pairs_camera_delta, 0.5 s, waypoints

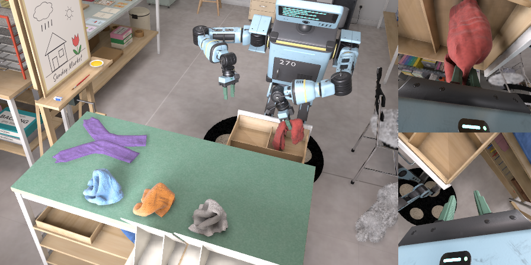R 169 -205 2082, 6 90 43, -75 33 -58, 43. L 492 -32 1998, 41 80 43, 33 -58 75, 10. Base. Camera 2019, 4 -78 -63

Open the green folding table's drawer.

R: position x=+0 y=+0 z=+0 rotation rx=+0.3 ry=-0.9 rz=+0.1 | L: position x=-20 y=+23 z=+28 rotation rx=-1.4 ry=+2.8 rz=-3.7 grip=-5 | base forward=+0 left=+0 turn_left=+0.0
